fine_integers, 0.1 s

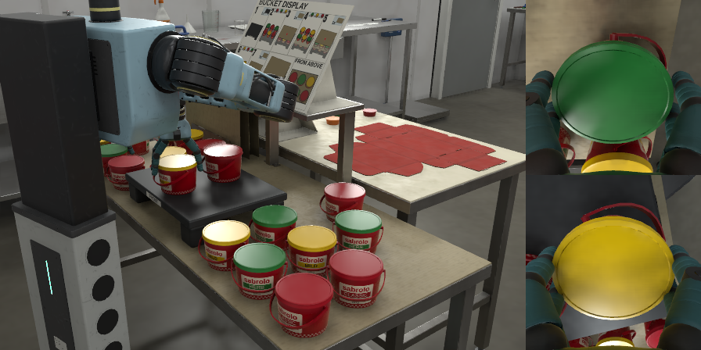R 285 67 147, 0 0 -100, -77 64 0, 106, tips 18 -60 132, 19 61 132, -19 62 132, -19 -61 132. L 387 489 68, 0 0 -100, -93 36 0, 112, tips 19 66 131, 19 -67 131, -19 -68 131, -19 67 131. Base. Camera -692 -965 675, 74 56 -37, 60 -80 -1
28508,6712,14679,13345,-28419,-13,10560,1849,-6036,13206,1857,6144,13232,-1857,6176,13206,-1857,-6127,13208,38743,48888,6818,17833,-25860,43,11170,1902,6617,13106,1857,-6685,13057,-1857,-6767,13067,-1857,6678,13116,0,0,0

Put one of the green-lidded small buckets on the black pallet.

28518,6729,14633,13324,-28398,-1,9056,1694,-2530,13458,2157,494,13032,-1557,526,13006,-1557,-576,13008,38752,48910,6657,17827,-25855,16,11128,1846,6271,13204,1857,-6085,13278,-1857,-6082,13276,-1857,6082,13262,5,9,2
